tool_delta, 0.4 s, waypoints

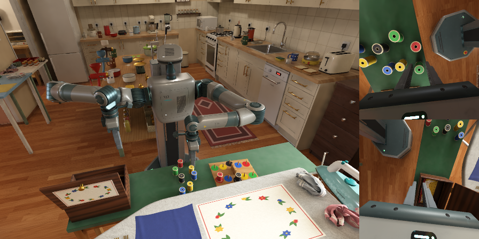R -307 597 725, 1 100 0, 29 0 -96, 20. L 47 803 813, 0 100 0, -15 0 99, 43. Base. Camera 1633, -2 54 84, 100 3 0

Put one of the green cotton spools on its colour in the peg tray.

R500500500 L500500500500500500492 B500500500
